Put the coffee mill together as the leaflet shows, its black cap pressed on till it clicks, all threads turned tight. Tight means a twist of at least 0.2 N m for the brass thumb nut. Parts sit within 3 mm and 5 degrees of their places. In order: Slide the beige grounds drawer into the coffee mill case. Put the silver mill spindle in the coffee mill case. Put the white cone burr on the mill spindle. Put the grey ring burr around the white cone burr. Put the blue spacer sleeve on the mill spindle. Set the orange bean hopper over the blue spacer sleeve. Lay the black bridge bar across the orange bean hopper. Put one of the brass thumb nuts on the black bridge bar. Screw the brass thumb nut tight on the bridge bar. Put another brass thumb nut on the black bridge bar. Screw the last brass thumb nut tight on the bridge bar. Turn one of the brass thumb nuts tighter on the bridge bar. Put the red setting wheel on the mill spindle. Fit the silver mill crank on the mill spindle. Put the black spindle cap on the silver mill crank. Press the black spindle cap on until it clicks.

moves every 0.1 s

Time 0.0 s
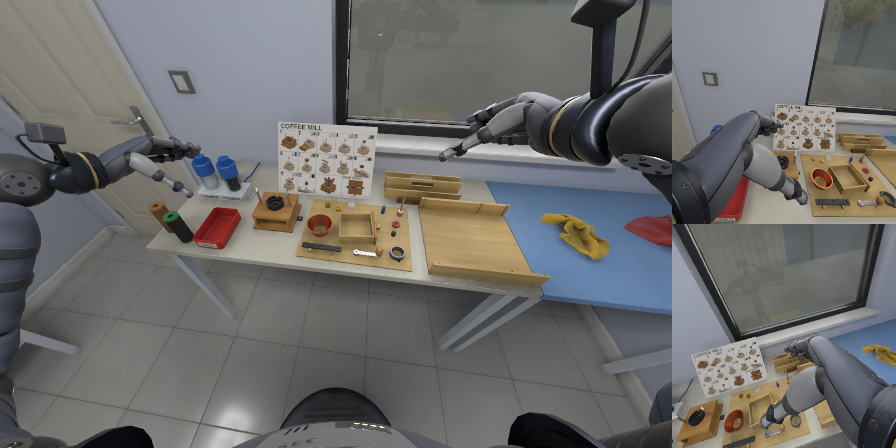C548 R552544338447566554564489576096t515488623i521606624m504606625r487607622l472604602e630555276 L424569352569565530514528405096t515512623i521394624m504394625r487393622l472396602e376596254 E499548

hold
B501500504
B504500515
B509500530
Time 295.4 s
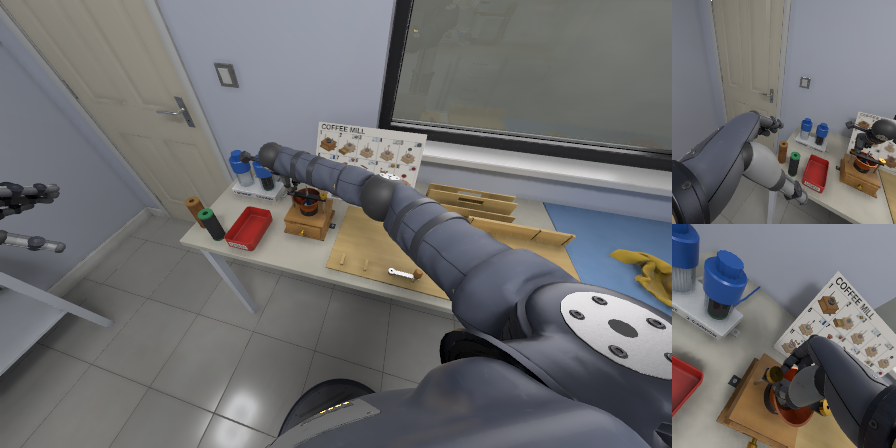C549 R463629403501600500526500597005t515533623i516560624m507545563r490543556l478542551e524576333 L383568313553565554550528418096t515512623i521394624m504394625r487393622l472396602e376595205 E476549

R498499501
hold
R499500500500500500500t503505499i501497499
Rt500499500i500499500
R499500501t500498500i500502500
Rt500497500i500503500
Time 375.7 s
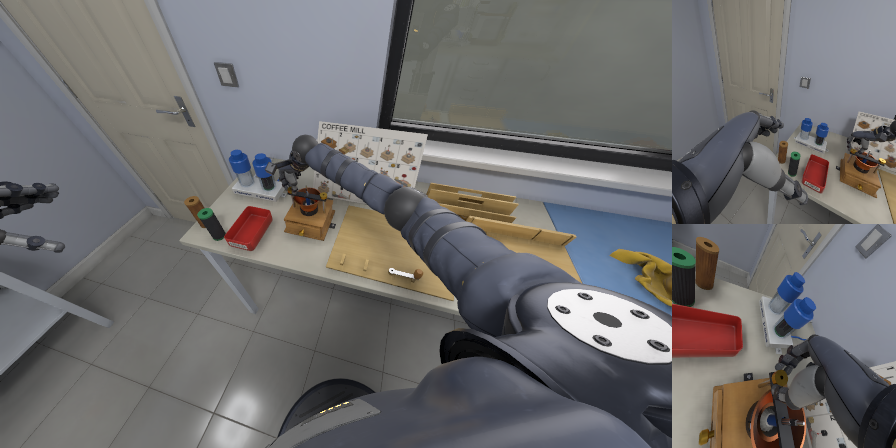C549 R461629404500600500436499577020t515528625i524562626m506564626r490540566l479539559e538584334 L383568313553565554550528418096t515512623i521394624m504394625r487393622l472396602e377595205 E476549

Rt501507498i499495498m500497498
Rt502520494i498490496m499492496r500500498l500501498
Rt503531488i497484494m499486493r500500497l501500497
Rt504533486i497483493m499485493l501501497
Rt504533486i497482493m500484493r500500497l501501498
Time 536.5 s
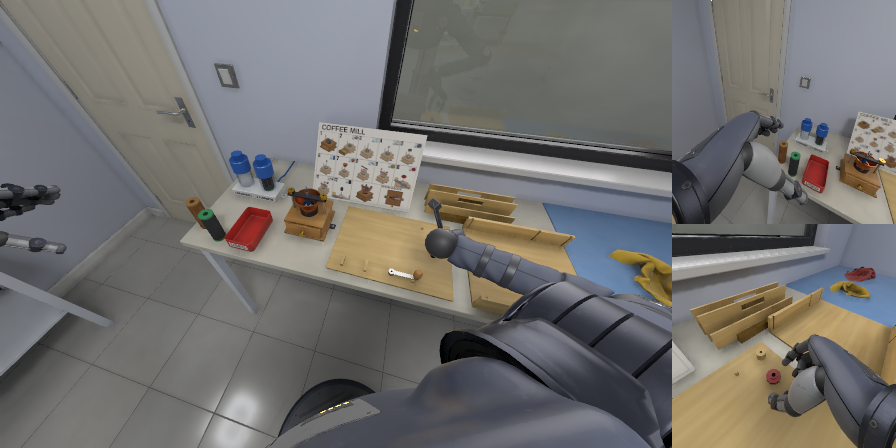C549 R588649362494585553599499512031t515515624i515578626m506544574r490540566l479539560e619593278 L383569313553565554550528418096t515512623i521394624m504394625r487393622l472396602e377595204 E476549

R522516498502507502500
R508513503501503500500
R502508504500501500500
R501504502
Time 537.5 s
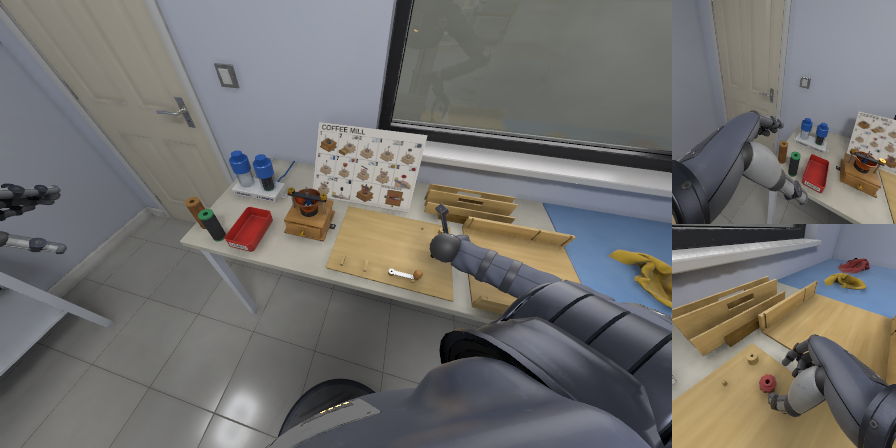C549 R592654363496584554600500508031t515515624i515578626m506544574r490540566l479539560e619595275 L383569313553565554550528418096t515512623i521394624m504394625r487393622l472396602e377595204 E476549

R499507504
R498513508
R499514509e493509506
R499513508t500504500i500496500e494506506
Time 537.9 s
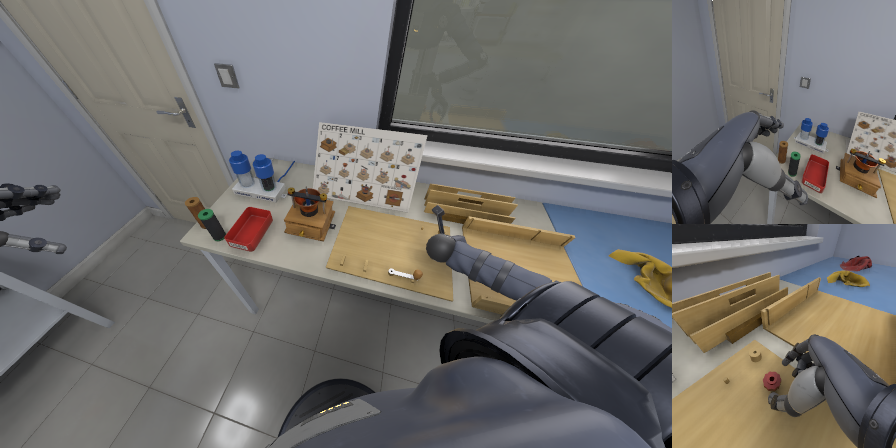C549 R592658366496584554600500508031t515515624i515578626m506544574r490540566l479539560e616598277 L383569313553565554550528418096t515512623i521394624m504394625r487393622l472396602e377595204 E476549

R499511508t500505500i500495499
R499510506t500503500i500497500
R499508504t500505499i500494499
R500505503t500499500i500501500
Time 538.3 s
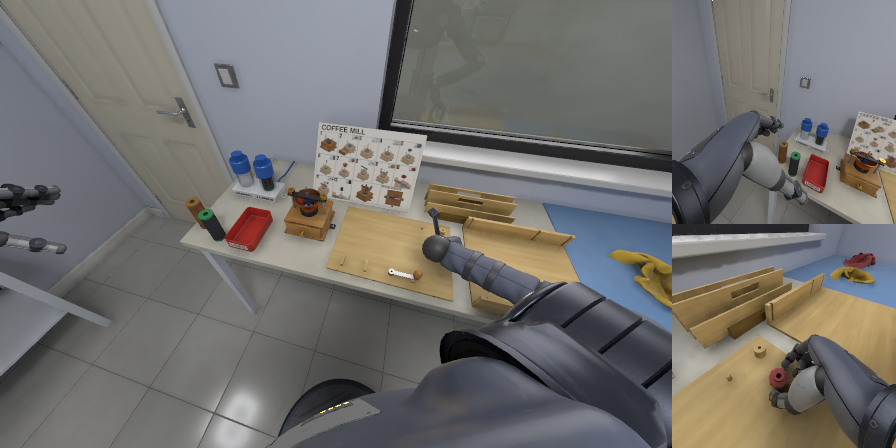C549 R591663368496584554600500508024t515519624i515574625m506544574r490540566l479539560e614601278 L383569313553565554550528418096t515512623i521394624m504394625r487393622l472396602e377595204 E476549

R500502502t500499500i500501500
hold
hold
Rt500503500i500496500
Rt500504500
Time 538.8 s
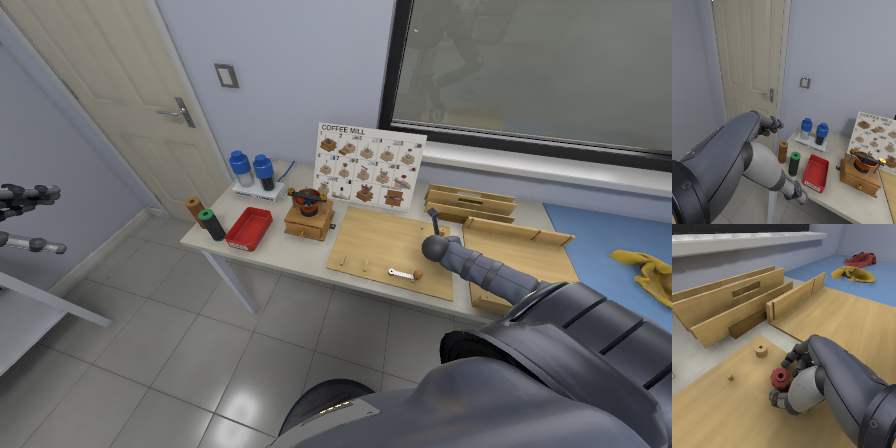C549 R591664369496584554600500508023t515520624i515573625m506544574r490540566l479539560e613602279 L383569313553565554550528418096t515512623i521394624m504394625r487393622l472396602e377595204 E476549

Ri500495500
Rt500503500i500496500
Rt500503500i500496500
Ri500495500
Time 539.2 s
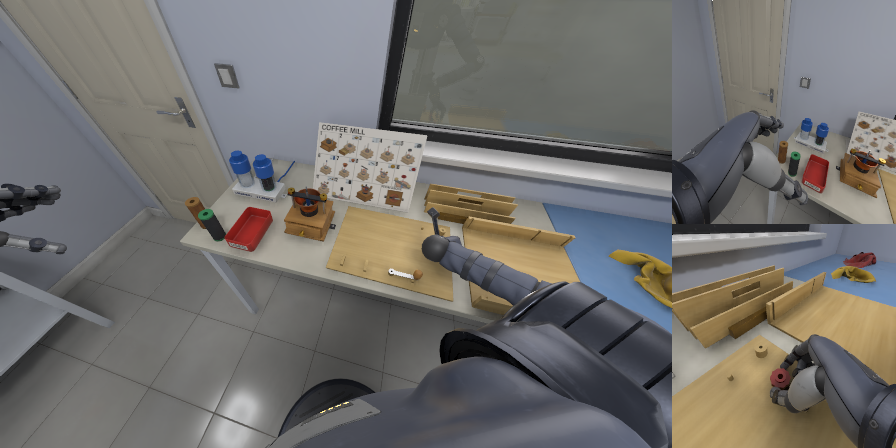C549 R591664369496584554600500508018t516523624i515569625m506544574r490540566l479539560e613602279 L383569313553565554550528418096t515512623i521394624m504394625r487393622l472396602e377595204 E476549

Rt499503500
Rt500502500
Rt500508499i501493498m500500498r500500498l500500498
Rt501513497i502487496m500500497r500500497l500500497
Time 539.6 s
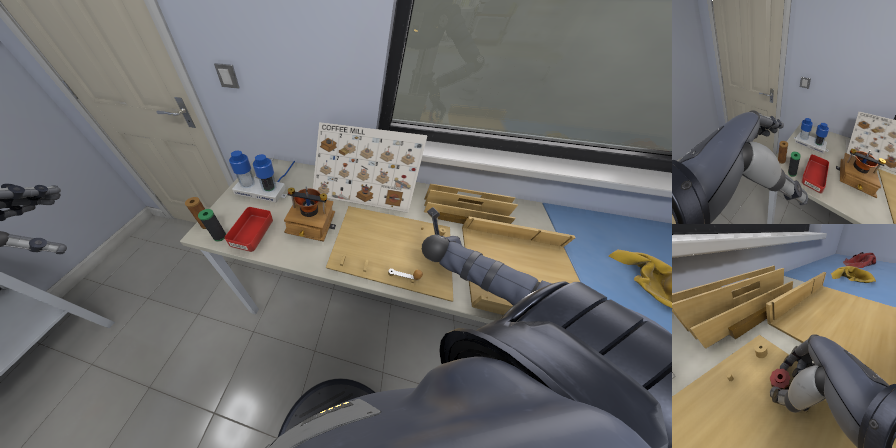C549 R591664369496584554600500508016t516524624i516567625m506544573r490540565l479539559e613602279 L383569313553565554550528418096t515512623i521394624m504394625r487393622l472396602e377595204 E476549

Rt501515496i502486495m500500497l501500497
Ri501488497m500500497r500500497l501501497
Rt500508499i500493499m500500497r500500497
Rm500500497l500500498
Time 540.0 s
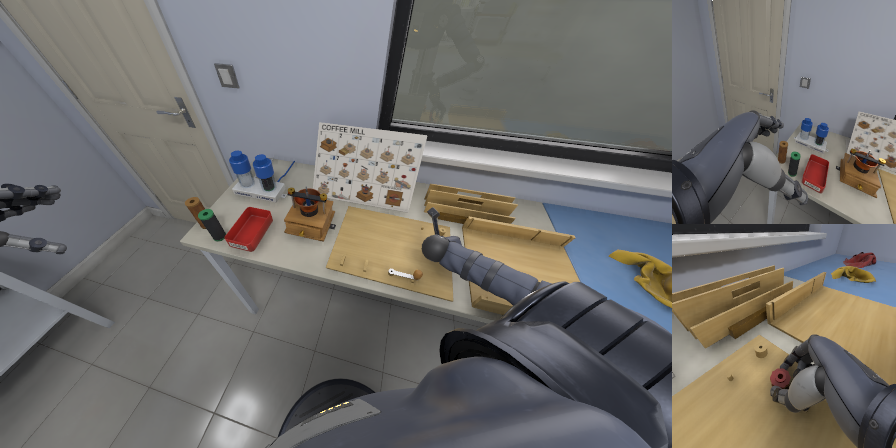C549 R591664369496584554600500508015t516525624i515567625m506544569r490540561l479540555e613602279 L383569313553565554550528418096t515512623i521394624m504394625r487393622l472396602e377595204 E476549

Rt500507499m500500497r500500497l500500498
Rm500500497l500500498
hold
Rm500500497r500501498l500501498
hold
R500501500
Rm500501499r500501499l500501499
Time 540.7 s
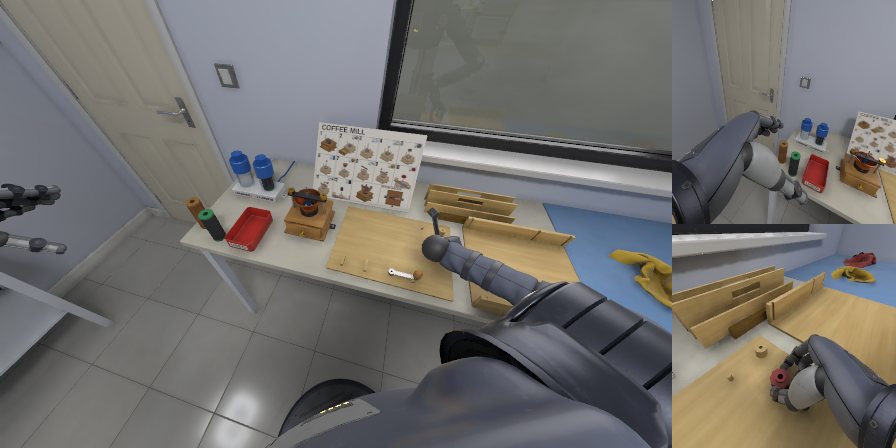C549 R591664369496584555600500508016t516525624i515567626m507545563r490541557l478541551e613602279 L383569313553565554550528418096t515512623i521394624m504394625r487393622l472396602e377595204 E476549

Rt500509498i501491498
Rt500508498i501492498r499501499
Rt500509498i501490498r499501499
Rt500511497i502488497
R499495500t500514497i502486496r500501499
R499484501t501515496i503484495m500500499
R491476503500497500500t501510498i502490497r500501499
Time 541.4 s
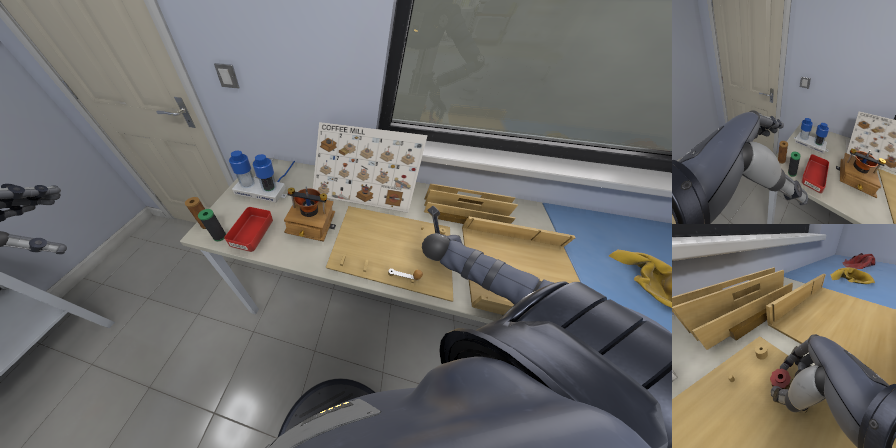C549 R591661369496584554600500508015t515525624i515566625m507545563r490542556l478542551e614601279 L383569313553565554550528418096t515512623i521394624m504394625r487393622l472396602e377595204 E476549

R477476506500491500500t501507498i501493498r500501500
R465479510500485500500e501494512
R458481513500482500500m500500501e498496515
R455481514500482500500t501508499e494499516
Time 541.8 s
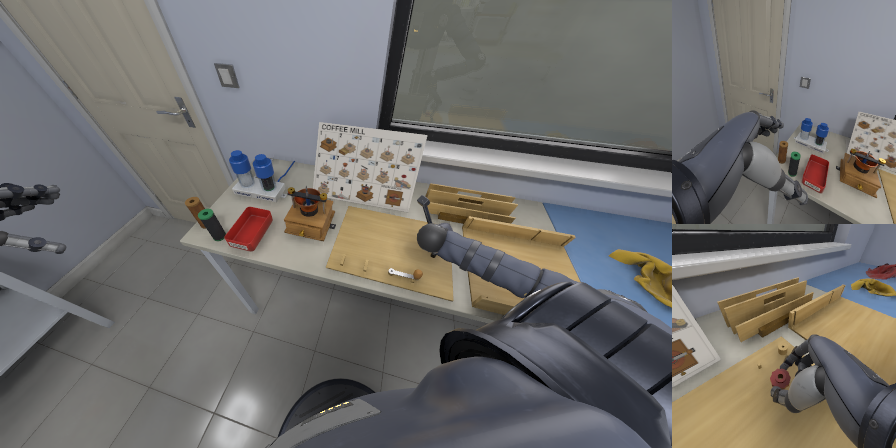C549 R577651373485584552596500527016t515525624i515567625m507545563r490543556l478542551e614598283 L383569313553565554550528418096t515512623i521394624m504394625r487393622l472396602e377595204 E476549

R454482513500482500500
R453483513500481500500
R453483513500481501500t501509498i501492498
R454482513500481501500t501511498i501490498
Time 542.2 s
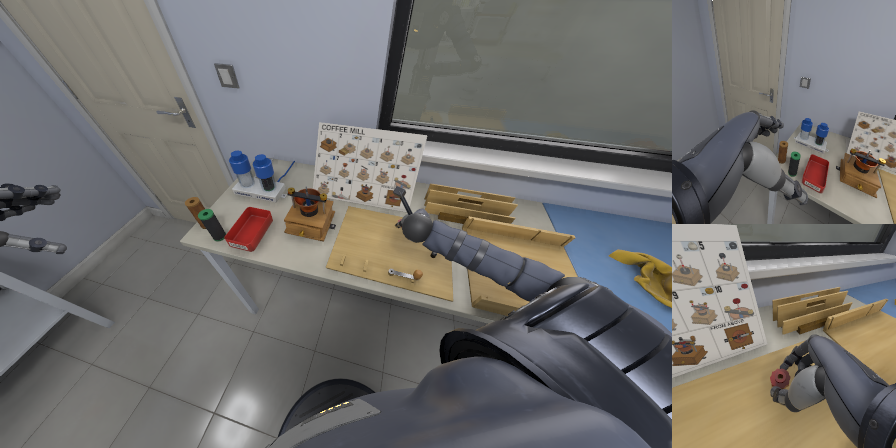C549 R556643378472584546585500553016t515525624i515567625m507545563r490543556l478542551e609600290 L383569313553565554550528418096t515512623i521394624m504394625r487393622l472396602e377595204 E476549

R454482514500481500500t501512497i501488497e487502519
R454482514500481500500t502514497i502486497m500500499e485501521
R454482514501481501500t502515496i502484496e484502521
R453483513500481501500t502517496i503483495e481503521
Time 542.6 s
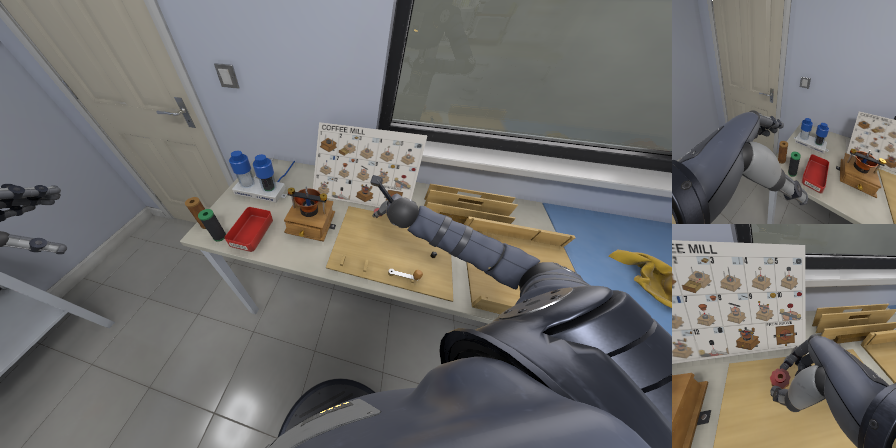C549 R535636384459584536566500575015t516525624i515567626m507545563r490543556l478542551e602601299 L383569313553565554550528418096t515512623i521394624m504394625r487393622l472396602e377595204 E476549

R453483513500481500500e479502522
R453482514500481500500
R454482514500481501500t501517495
R454482514500482501500
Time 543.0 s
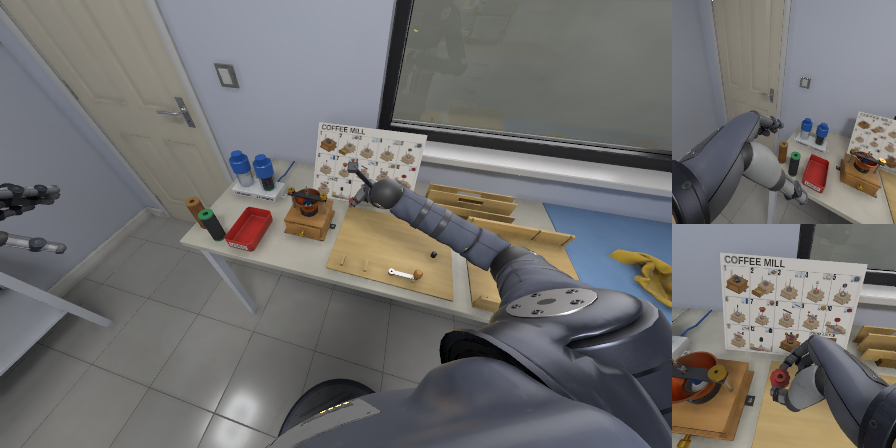C549 R514628390451584523542500591015t516525624i516566626m507545562r490543556l478542551e592602309 L383569313553565554550528418096t515512623i521394624m504394625r487393622l472396602e377595204 E476549

R453482514501482500500
R453482514501481500500
R453482514500481501500
R453482514500482501500
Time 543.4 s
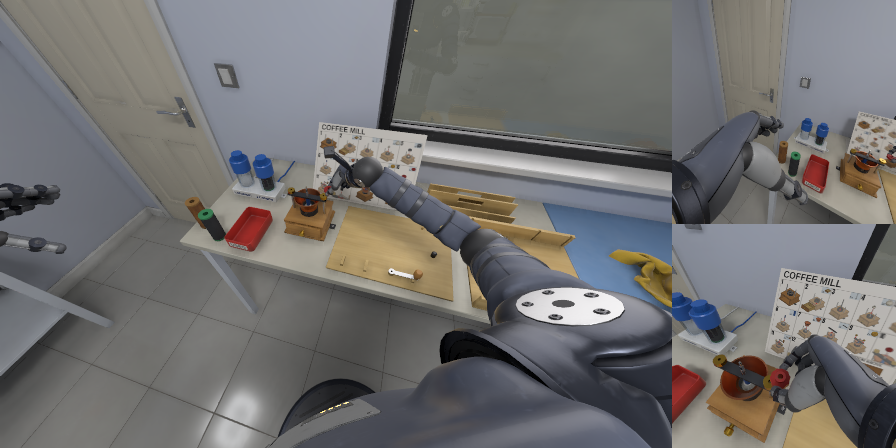C549 R493620395446584508515500599015t515525624i516566626m507545562r490543556l478542551e579600320 L383569313553565554550528418096t515512623i521394624m504394625r487393622l472396602e377595204 E476549

R453482514500482500500
R462488511500485500500
R478499506500491500500e484492509
R491506503500496501500
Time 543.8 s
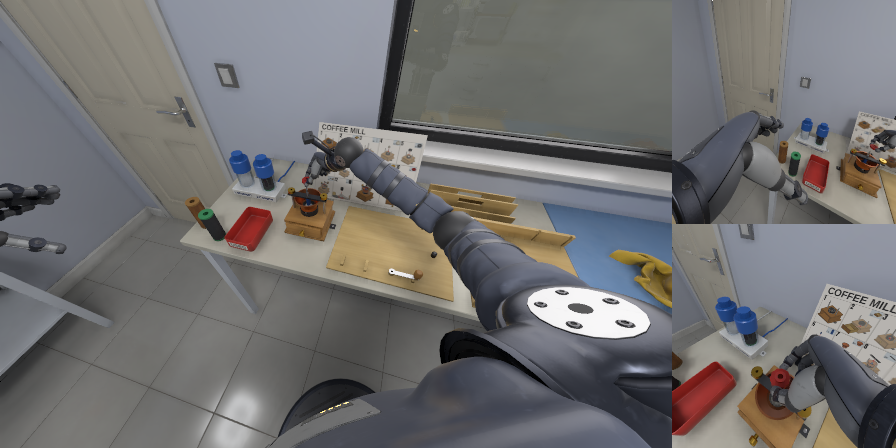C549 R477616399446584496493500600015t515525624i516566626m507545562r490543556l478542551e566595327 L383569313553565554550528418096t515512623i521394624m504394625r487393622l472396602e377595204 E476549

R498506501t502514497i501486496
R500504500t502509498i501491497r500500499
R499501500501500500500t501507498i500493498
Rm500500501r499500500
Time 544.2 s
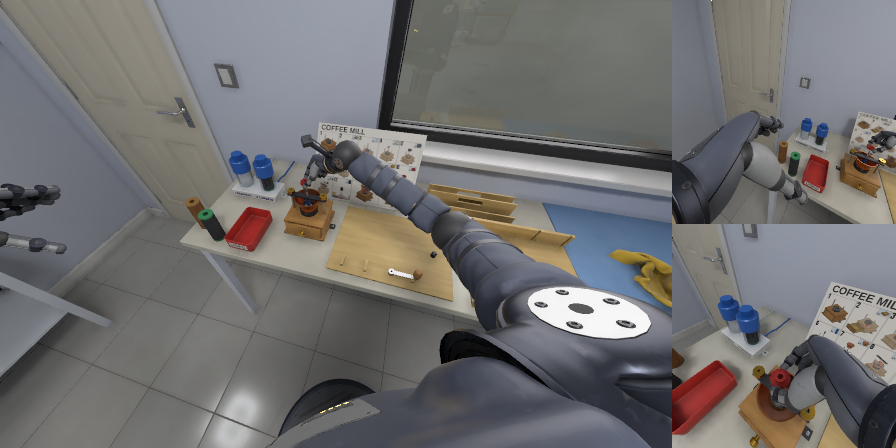C549 R476617400445584496492500600016t516525624i515567625m507545562r490543556l478542551e565596327 L383569313553565554550528418096t515512623i521394624m504394625r487393622l472396602e377595204 E476549

Rr500500501
hold
hold
hold
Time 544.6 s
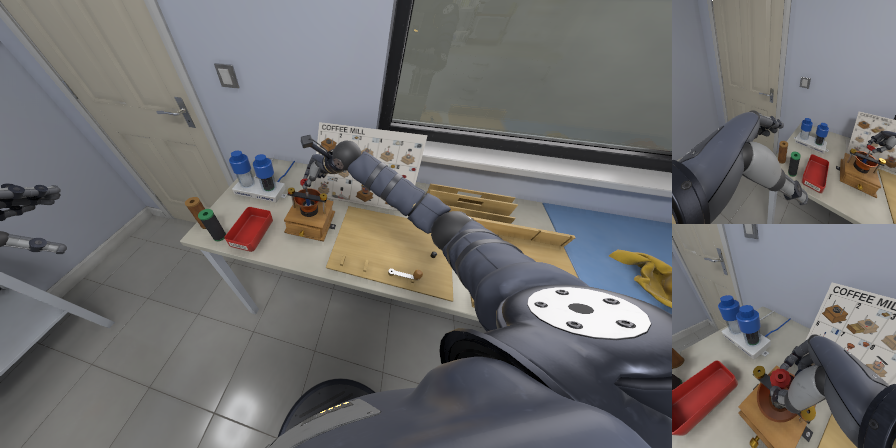C549 R476617400445584496492499600016t516525624i515567625m507545563r490543557l478542551e565596327 L383569313553565554550528418096t515512623i521394624m504394625r487393622l472396602e377595204 E476549

hold
R501501501
R502503501
R502504501
R502505500
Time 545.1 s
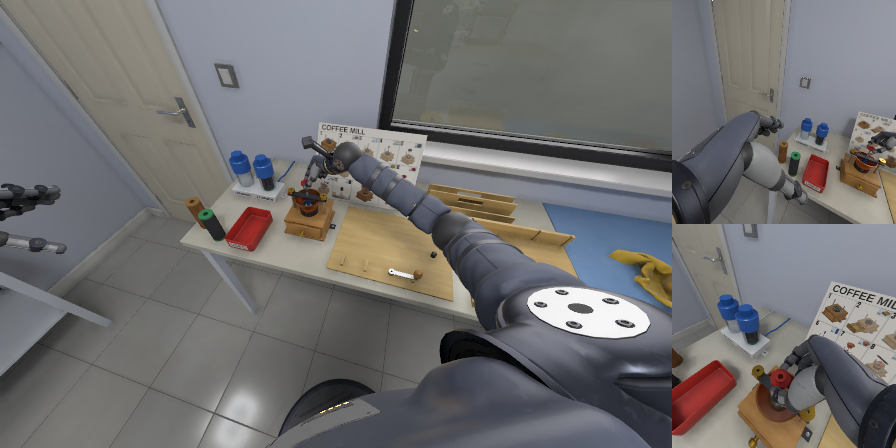C549 R476618400445584496492499600016t516525624i515567625m507545563r490543557l478542551e566596327 L383569313553565554550528418096t515512623i521394624m504394625r487393622l472396602e377595204 E476549

R501505500
R500505500
R499506500
R500506499
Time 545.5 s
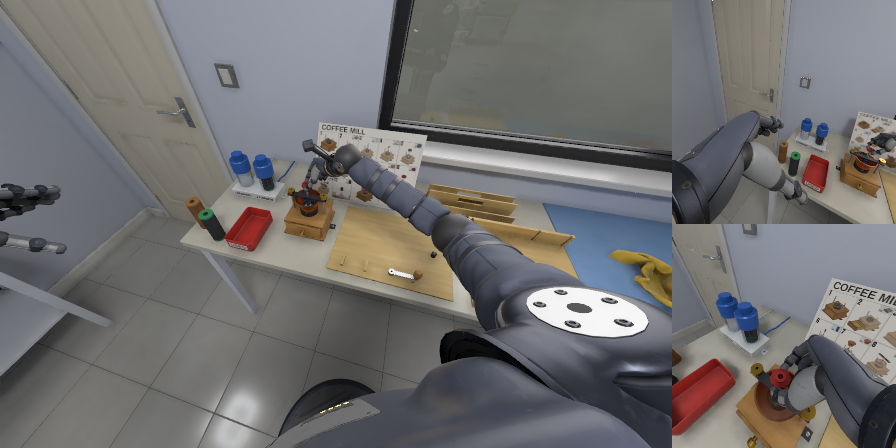C549 R476621400445584496492499600016t516525624i515567625m507545563r490543557l478542551e565597326 L383569313553565554550528418096t515512623i521394624m504394625r487393622l472396602e377595204 E476549

R500505499
R500505500
R500505500
R500505500
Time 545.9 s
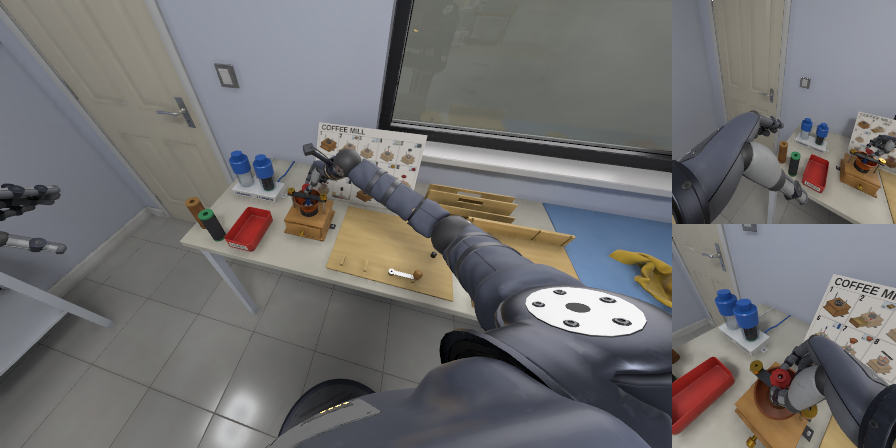C549 R476623400445584496492499600016t516525624i515567625m507545563r490543557l478542551e565598326 L383569313553565554550528418096t515512623i521394624m504394625r487393622l472396602e377595204 E476549

R500505500t499508499
R500505500
R500505500
R500505500
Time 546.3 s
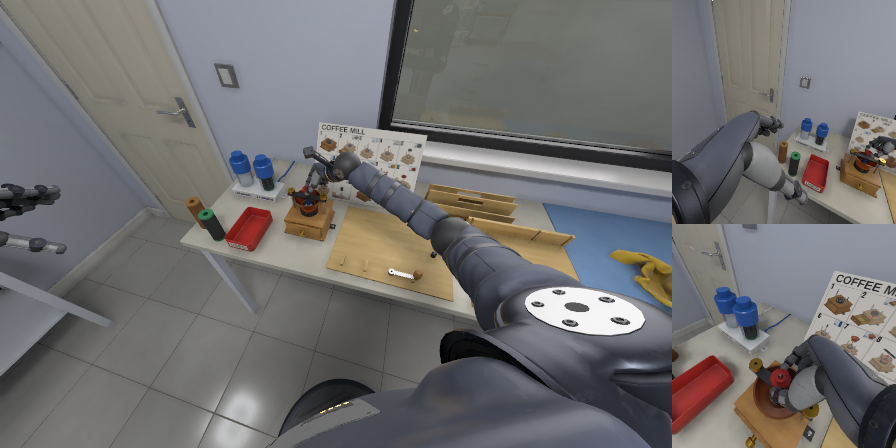C549 R476625400445584496492499600016t515525624i515567625m507545563r490543557l478542551e565599325 L383569313553565554550528418096t515512623i521394624m504394625r487393622l472396602e377595204 E476549

R500505500
R500505500
R500505500
R501505500
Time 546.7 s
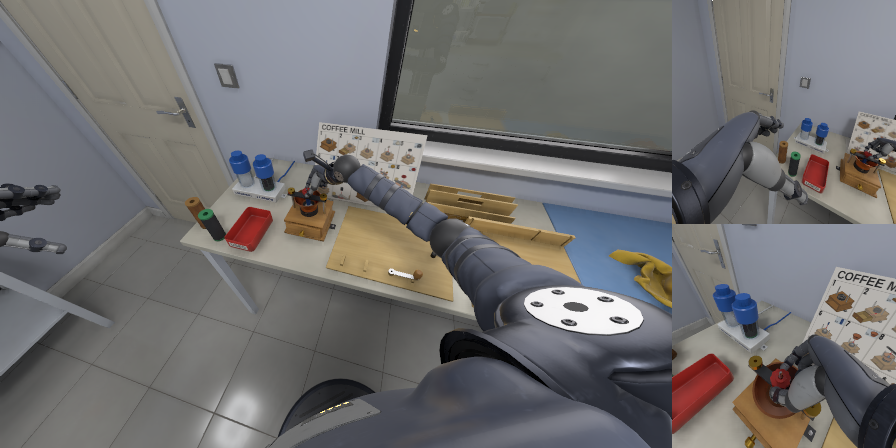C549 R476628400445584496492500600016t515525624i515567625m507545563r490543557l478542551e565600325 L383569313553565554550528418096t515512623i521394624m504394625r487393622l472396602e377595204 E476549

R501505500
R500505500
hold
hold
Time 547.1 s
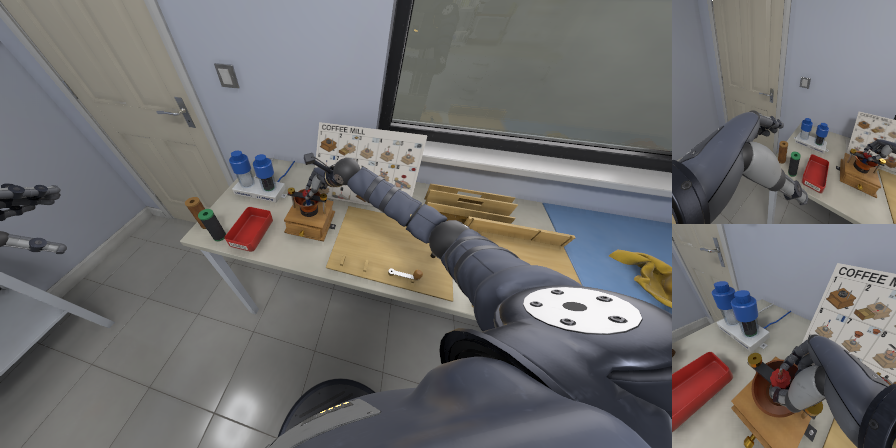C549 R476630400445584496492499600016t515525624i515567625m507545563r490543557l478542551e565600324 L383569313553565554550528418096t515512623i521394624m504394625r487393622l472396602e377595204 E476549

hold
hold
hold
R501499499
hold
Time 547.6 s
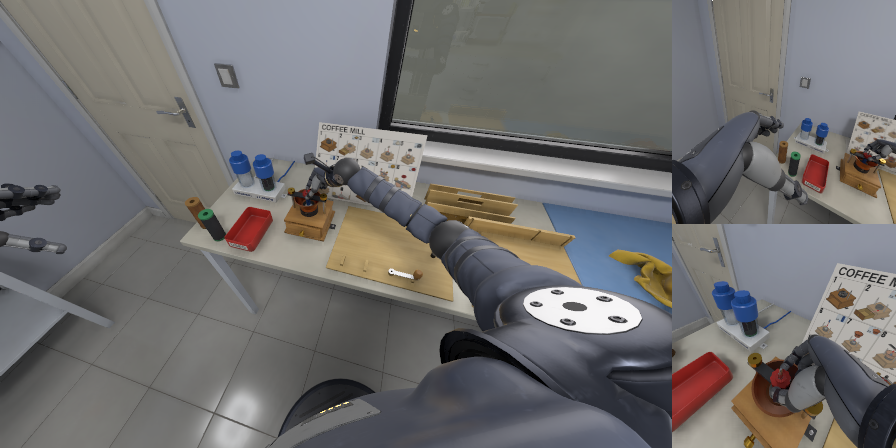C549 R476630400445584496492499600016t515525624i515567625m507545563r490543557l478542551e565600324 L383569313553565554550528418096t515512623i521394624m504394625r487393622l472396602e377595204 E476549

hold
R500500500
hold
Rt501506499i501494499
Rt500502500i500498500
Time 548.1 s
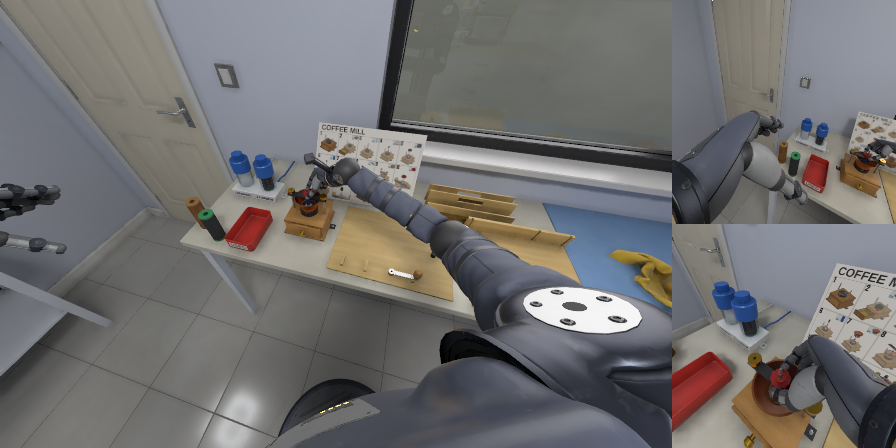C549 R476630400445584496492499600016t515525624i515567625m507545563r490543557l478542551e565600324 L383569313553565554550528418096t515512623i521394624m504394625r487393622l472396602e377595204 E476549

Rt500499500i500501500
Rt500498500i500502500
Rt500497500i500503500
Rt500496500i500504500
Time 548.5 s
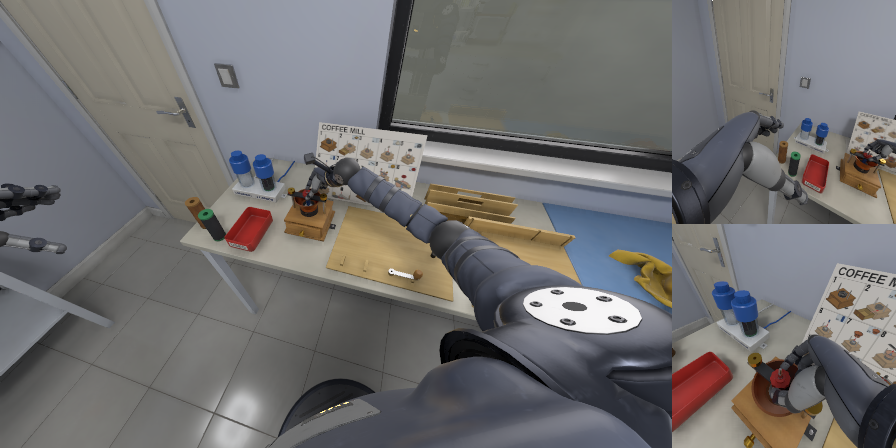C549 R476630400445584496492499600020t515522624i515570626m507545563r490543557l478542551e565600324 L383569313553565554550528418096t515512623i521394624m504394625r487393622l472396602e377595204 E476549

Rt500496500i500506500m500499505r500500503l500499501
Rm500498507r500498506l501498505
Rm500498508r500499504l500499504
Rm500500506r500497504l500499503
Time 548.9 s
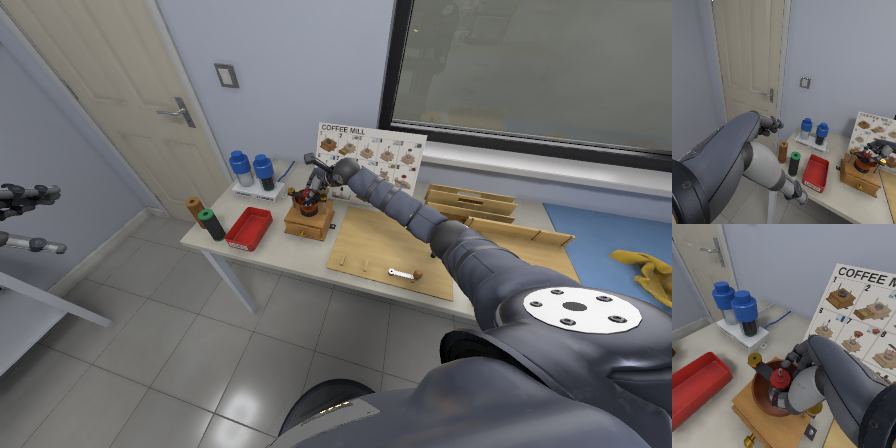C549 R476630400445584496492499600025t514519624i515575626m507543571r490542562l478540555e565600324 L383569313553565554550528418096t515512623i521394624m504394625r487393622l472396602e377595204 E476549

Rr500498503l500500502
Rm500501502r500498503
Rr500500502
Rl500500502
Rr500501501
hold
Rr500500501l501500501
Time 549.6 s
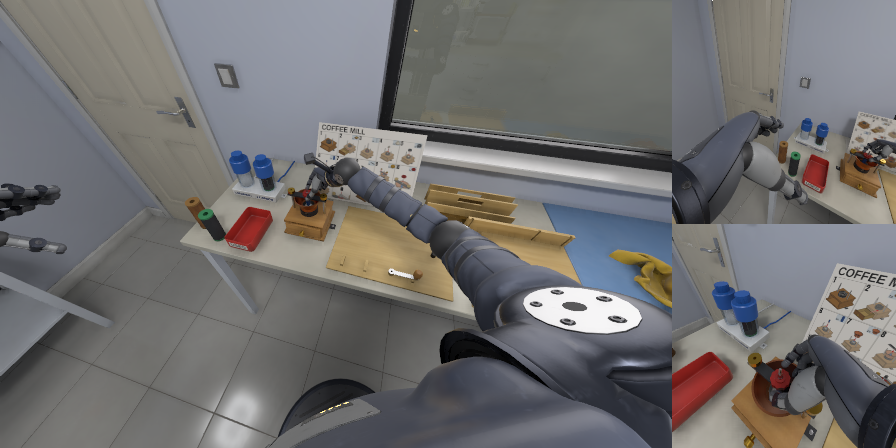C549 R476630400445584496492499600026t514518624i515575626m507544574r490540565l478540558e565600324 L383569313553565554550528418096t515512623i521394624m504394625r487393622l472396602e377595204 E476549

R500496500
R500478500
R500461500l500499501
R500470500
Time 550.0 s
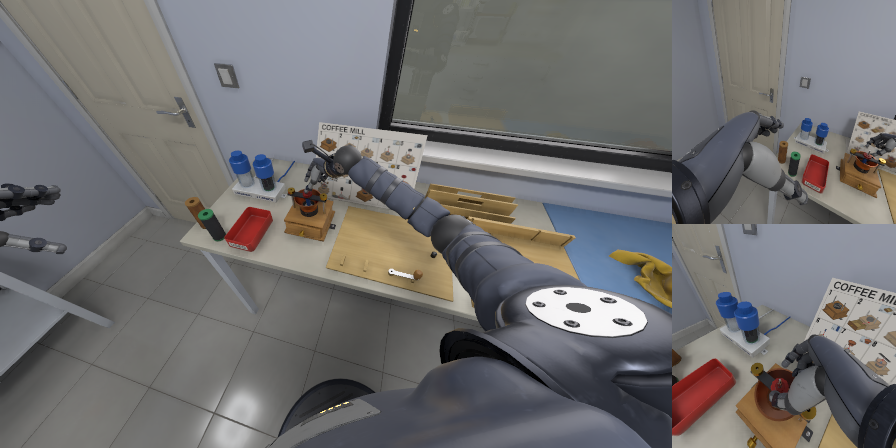C549 R476619400445584496492499600026t514518624i515575626m507544574r490540566l479539559e565598326 L383569313553565554550528418096t515512623i521394624m504394625r487393622l472396602e377595204 E476549

hold
R500500500
hold
hold
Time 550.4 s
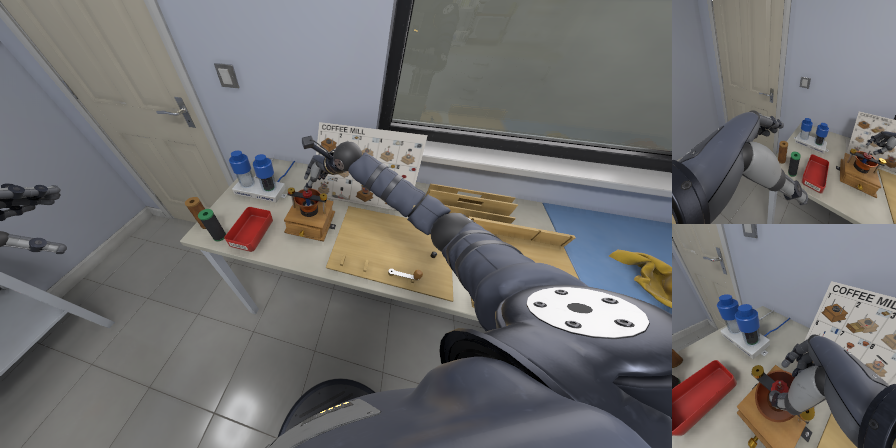C549 R476618400445584496492499600026t514518624i515575626m507544574r490540566l479539560e565597327 L383569313553565554550528418096t515512623i521394624m504394625r487393622l472396602e377595204 E476549

hold
Rt501499500i501502500m500500501
Rt500493501i501509501m499501510
Rt500482501i504517501m498514535
Rt500474499i505525499m499537547
Rt501476498i506521498m500558540
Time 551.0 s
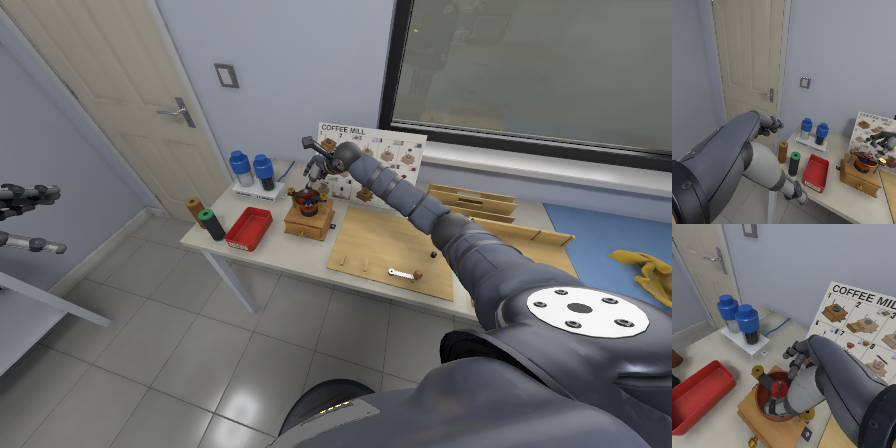C549 R476618400445584496492499600068t515498625i519597626m505565616r490540566l479539560e565597327 L383569313553565554550528418096t515512623i521394624m504394625r487393622l472396602e377595204 E476549

Ri506513497m501545518
Rm501527503
Rm501512499
Rt500499500
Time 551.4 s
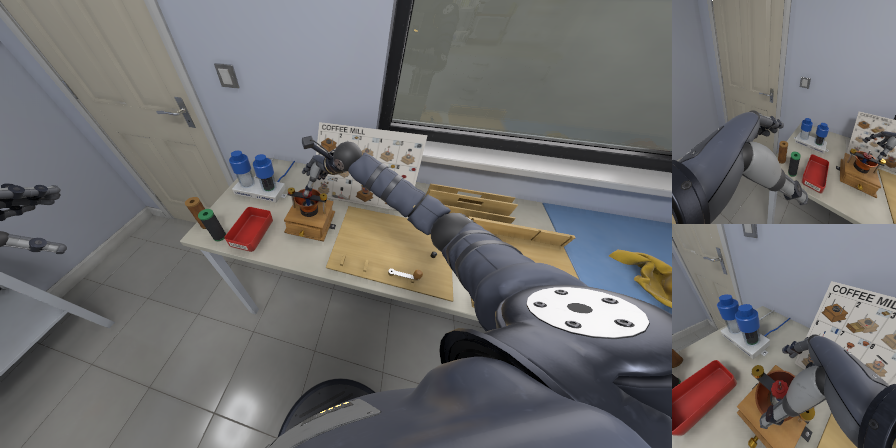C549 R476618400445584496492499600096t516488623i524601626m506604625r490540566l479539560e565597327 L383569313553565554550528418096t515512623i521394624m504394625r487393622l472396602e377595204 E476549

hold
Re495506497
Re487516492
Re481520490
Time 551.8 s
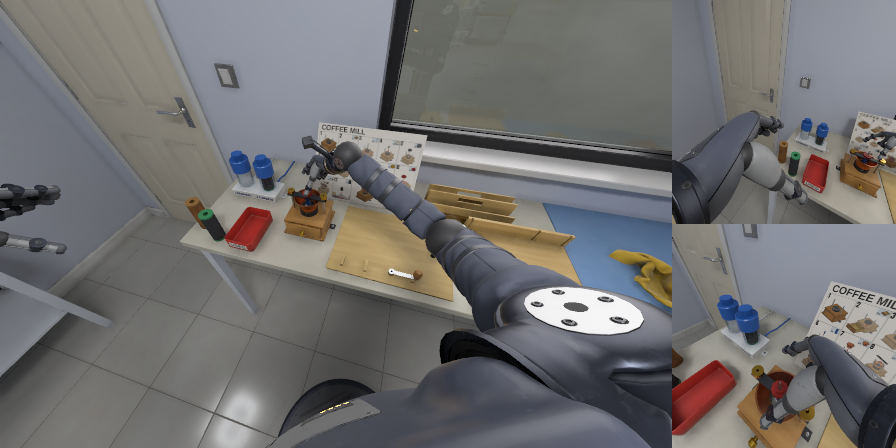C549 R476618400445583496492500600096t515487623i524601626m506606625r490540566l479539560e563600325 L383569313553565554550528418096t515512623i521394624m504394625r487393622l472396602e377595204 E476549

Re478520488
Re476519488
Re474517488
Re473515487
